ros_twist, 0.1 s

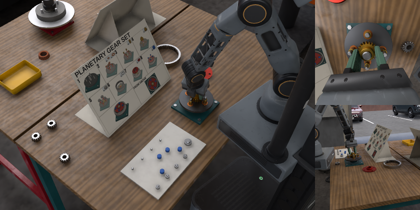R 341 150 90, 13 -31 -94, -92 -38 0, 37. Base. Camera -343 920 1189, 50 -42 -76, -63 -77 0

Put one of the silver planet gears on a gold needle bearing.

twist: {linear: {x: 0.000, y: 0.001, z: 0.054}, angular: {x: 0.00, y: 0.00, z: 0.00}}
gripper: {position: 0.047}
cmd_vel: {linear: {x: 0.000, y: 0.000}, angular: {z: 0.00}}
